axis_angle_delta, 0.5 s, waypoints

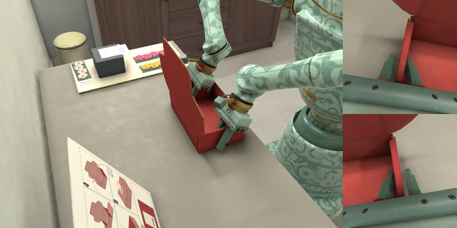R 620 -119 27, 48 -8 -87, 3 -99 11, 25. L 619 120 27, 48 8 -87, -2 -99 -10, 26. Base. Camera 965 678 703, -26 -71 -66, -93 36 -3

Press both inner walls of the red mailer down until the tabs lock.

right position: 0.0 0.1 0.8; rotation: 0.98 -0.10 -0.18 5.5
left position: 0.1 -0.3 0.7; rotation: -0.93 -0.16 0.34 5.5; gripper: 2.7
base: 0.0 0.0 0.0
